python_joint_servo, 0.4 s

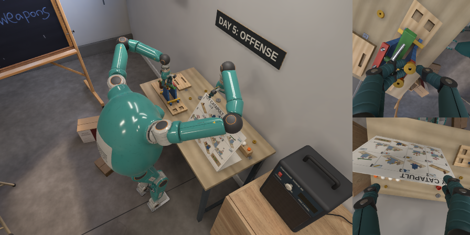R joints 110 73 -66 98 111 -106 -36, 453 -239 339, 0 0 -100, 0 100 0, 126, tips 0 -75 146, 12 74 147, -12 74 147. L joints 111 78 -93 120 -79 76 -98, 414 231 178, 3 1 -100, -94 -34 -3, 18, tips 0 17 144, 12 -18 146, -12 -18 146. Torso joints 463. Base. Camera -309 -760 1204, 42 51 -75, 77 -64 -1
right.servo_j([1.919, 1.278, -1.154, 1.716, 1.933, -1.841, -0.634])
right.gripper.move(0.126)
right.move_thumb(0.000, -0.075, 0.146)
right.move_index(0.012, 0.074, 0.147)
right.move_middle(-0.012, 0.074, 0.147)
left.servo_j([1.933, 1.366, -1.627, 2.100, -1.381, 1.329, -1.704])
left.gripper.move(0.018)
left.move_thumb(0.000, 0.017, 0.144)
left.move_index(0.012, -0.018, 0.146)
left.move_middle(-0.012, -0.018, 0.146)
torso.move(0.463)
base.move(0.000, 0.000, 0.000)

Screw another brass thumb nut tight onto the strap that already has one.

left.servo_j([1.934, 1.364, -1.627, 2.099, -1.381, 1.330, -1.663])
left.gripper.move(0.017)
left.move_middle(-0.012, -0.018, 0.145)
